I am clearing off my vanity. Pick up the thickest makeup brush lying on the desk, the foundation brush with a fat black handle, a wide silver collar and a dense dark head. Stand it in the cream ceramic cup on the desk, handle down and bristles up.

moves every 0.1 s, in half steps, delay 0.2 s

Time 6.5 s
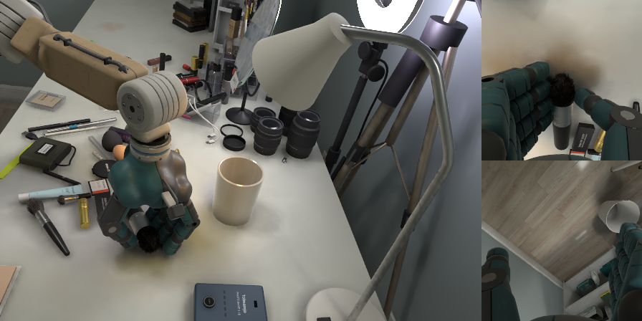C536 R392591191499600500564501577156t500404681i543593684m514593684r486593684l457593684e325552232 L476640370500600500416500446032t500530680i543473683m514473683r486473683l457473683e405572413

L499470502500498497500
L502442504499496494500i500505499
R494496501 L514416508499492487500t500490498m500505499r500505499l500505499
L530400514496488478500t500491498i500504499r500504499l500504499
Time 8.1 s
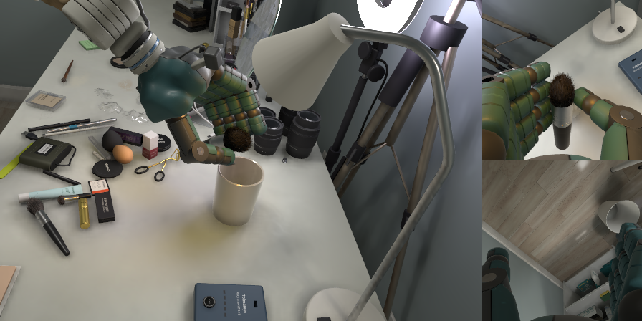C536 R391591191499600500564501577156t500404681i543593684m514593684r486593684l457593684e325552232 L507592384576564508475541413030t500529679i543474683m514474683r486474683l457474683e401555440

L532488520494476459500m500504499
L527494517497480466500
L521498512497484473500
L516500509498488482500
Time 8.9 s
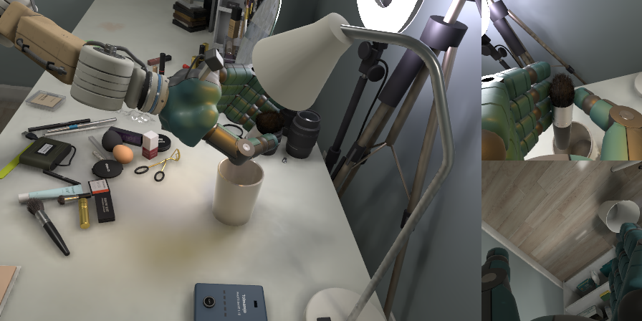C536 R392591191499600500564501577156t500404681i543593684m514593684r486593684l457593684e325552232 L519589391592528526514538409030t500529679i543474683m514474683r486474683l457474683e395573428

L497510493502500497500
L499524484502502494500
L496544485502502494500
L493554495503500495500
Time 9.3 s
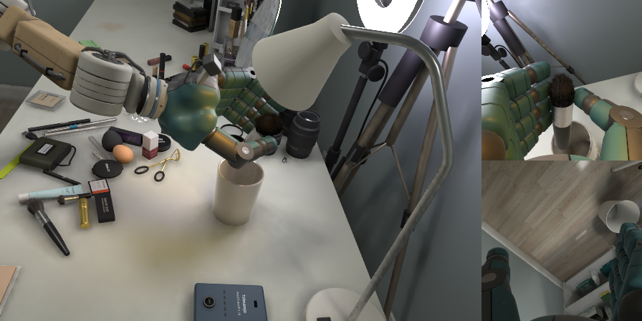C536 R391591191499600500564501577156t500404681i543593684m514593684r486593684l457593684e325552232 L519591390593527526514539409030t500529679i543474683m514474683r486474683l457474683e394574426

L489562505502500497500
L490556508
L490548510
L493536507
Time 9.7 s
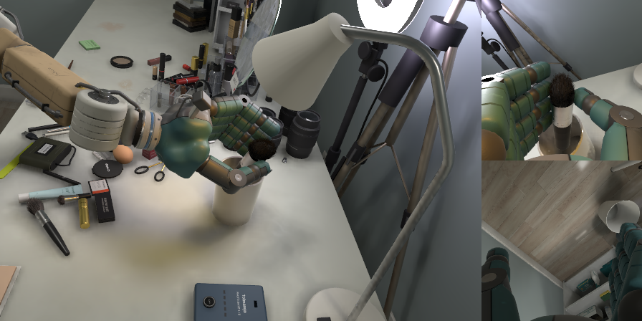C536 R392591191499600500564501577156t500404681i543593684m514593684r486593684l457593684e325552232 L518604390594524526515540409030t500529679i543474683m514474683r486474683l457474683e389581420

L494526505
L495514504
L495504504
hold
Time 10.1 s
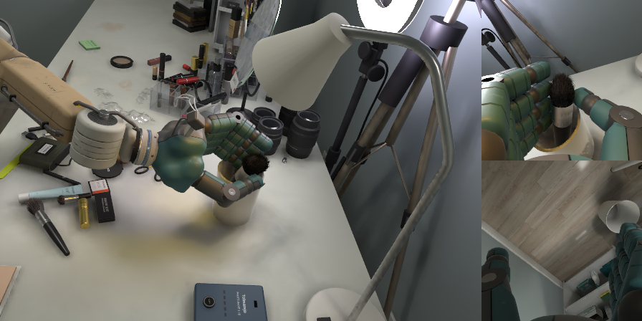C536 R391591191499600500564501577156t500404681i543593684m514593684r486593684l457593684e325552232 L517612391594524526515539409030t500529679i543474683m514474683r486474683l457474683e386584418

hold
hold
L497494500501500498500t500494499m500503500r500503500l500503500
L497492500t500498500i500501500m500501500r500501500l500501500
L497492500t500501500i500499500m500499500r500499500l500499500
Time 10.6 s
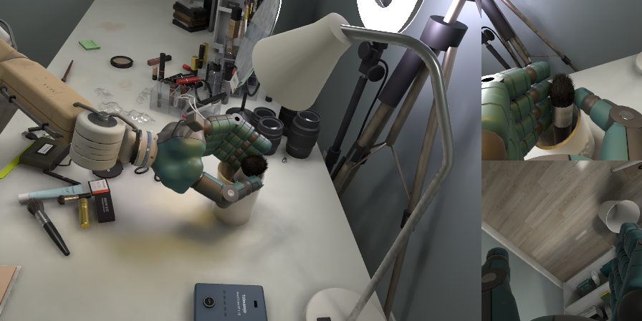C536 R391591191499600500564501577156t500404681i543593684m514593684r486593684l457593684e325552232 L517613392594524526515539409030t500529679i543474683m514474683r486474683l457474683e386584418

L497490500t500501500i500499500m500499500r500499500l500499500
L497490500t500502500i500498500m500498500r500498500l500498500
L497490500t500502500i500497500m500497500r500497500l500497500
L497490500t500506500i500493500m500493500r500493500l500493500
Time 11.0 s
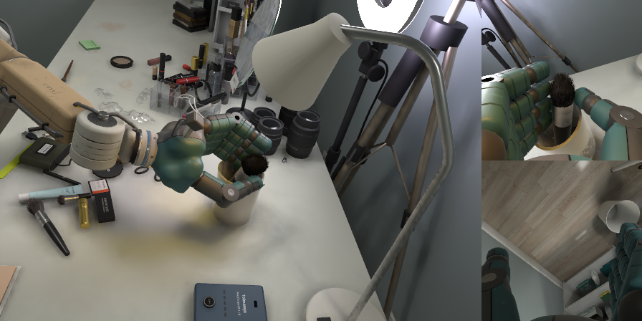C536 R392591191499600500564501577156t500404681i543593684m514593684r486593684l457593684e325552232 L517612392594523526515540409032t500531680i543473683m514473683r486473683l457473683e386584419

L496486499t500512500i500488500m500488500r500488500l500488500
L496472499t500517500i500484500m500484500r500484500l500484500
L494458498t500513500
L487438498t500509500
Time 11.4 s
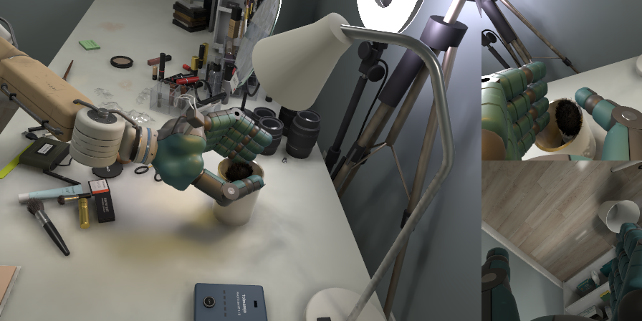C536 R391591191499600500564501577156t500404681i543593684m514593684r486593684l457593684e325552232 L517610392594523526515540409044t500536680i543466684m514466684r486466684l457466684e386584419

L475424497
L457416494
L443418491
L438432488
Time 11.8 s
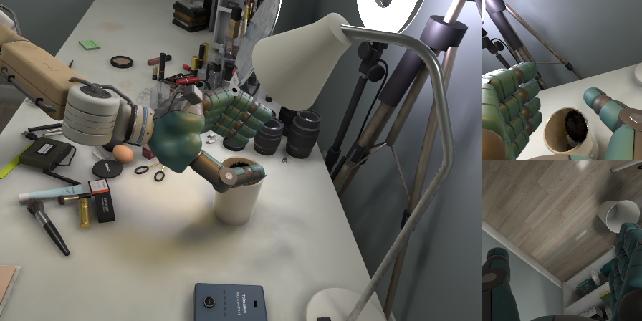C536 R392591191499600500564501577156t500404681i543593684m514593684r486593684l457593684e325552232 L514599391594523525515540409068t500548680i543454683m514454683r486454683l457454683e387580425

L439450489
L450468491
L463478493
L478488497
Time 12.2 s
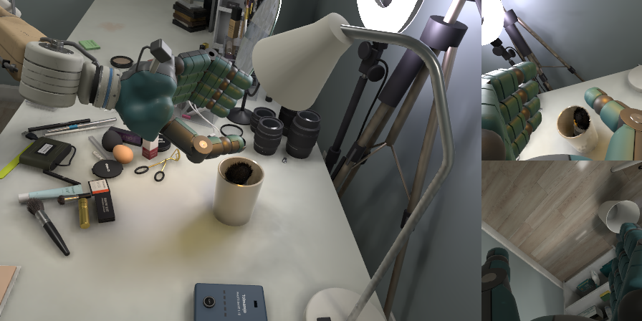C536 R391591191499600500564501577156t500404681i543593684m514593684r486593684l457593684e325552232 L502585388594523525514540409069t500549680i543454683m514454683r486454683l457454683e384577432

hold
hold
hold
hold
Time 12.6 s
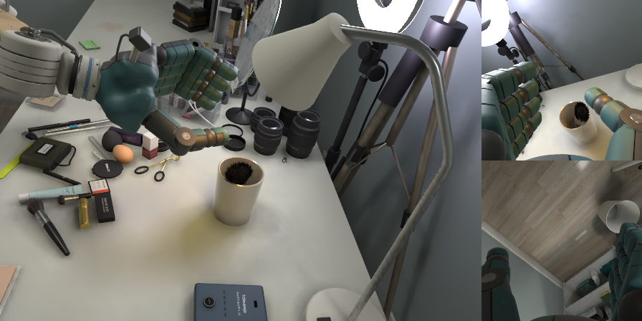C536 R391591191499600500564501577156t500404681i543593684m514593684r486593684l457593684e325552232 L497583387594523525515540410069t500549680i543454683m514454683r486454683l457454683e382578433

hold
hold
hold
hold
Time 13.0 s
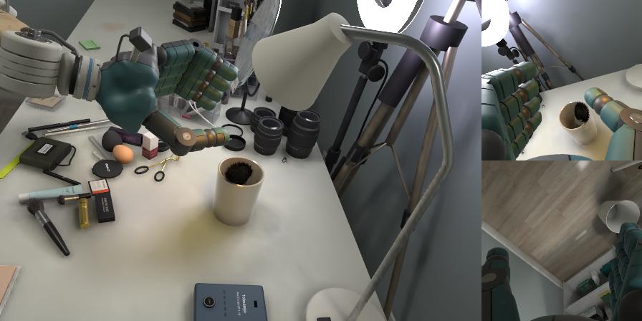C536 R392591191499600500564501577156t500404681i543593684m514593684r486593684l457593684e325552232 L497583387594523526515540410069t500549680i543454683m514454683r486454683l457454683e382578433

hold
hold
hold
hold
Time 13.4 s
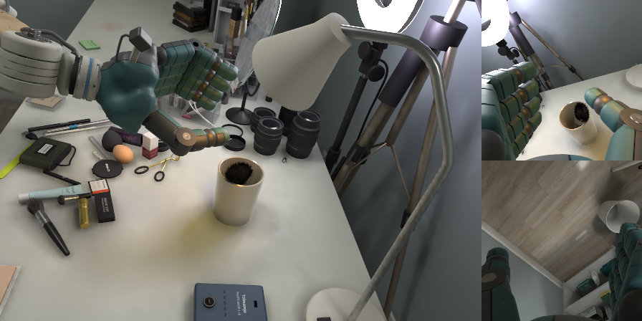C536 R392591191499600500564501577156t500404681i543593684m514593684r486593684l457593684e325552232 L497583387594523526515540410069t500549680i543454683m514454683r486454683l457454683e382578433

done
